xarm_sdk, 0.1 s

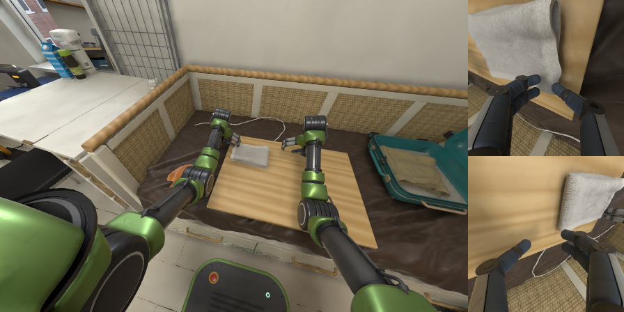R 753 -126 120, 28 47 -84, -14 88 45, 47, tips 0 -33 145, 12 32 147, -12 32 146. L 777 177 64, 19 -50 -84, 15 86 -48, 17, tips 0 18 145, 12 -17 146, -12 -16 146. Base. Head 14 48. Camera 111 19 719, 65 16 -74, 24 -97 0
right.set_servo_cartesian([753.3, -125.8, 120.1, 151.9, 18.2, 179.9])
right.set_gripper_position(319)
right.move_thumb(0.0, -32.7, 145.3)
right.move_index(11.5, 31.6, 146.7)
right.move_middle(-11.5, 32.0, 146.5)
left.set_servo_cartesian([776.9, 176.8, 63.7, -150.1, 14.1, 178.1])
left.set_gripper_position(116)
left.move_thumb(0.0, 17.7, 145.2)
left.move_index(11.5, -16.8, 146.3)
left.move_middle(-11.5, -16.5, 146.5)
base.move(0.0, 0.0, 0.0)
head.move(13.9, 47.9)

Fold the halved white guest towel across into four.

right.set_servo_cartesian([753.4, -125.8, 120.0, 151.9, 18.2, 179.9])
right.set_gripper_position(321)
right.move_thumb(0.0, -32.9, 145.3)
right.move_index(11.5, 31.8, 146.7)
right.move_middle(-11.5, 32.2, 146.5)
left.set_servo_cartesian([778.8, 181.2, 64.7, -150.1, 14.1, 178.1])
left.set_gripper_position(256)
left.move_thumb(0.0, 27.7, 145.2)
left.move_index(11.5, -26.8, 146.3)
left.move_middle(-11.5, -26.5, 146.4)
base.move(0.1, -0.1, 0.0)
head.move(13.8, 47.9)
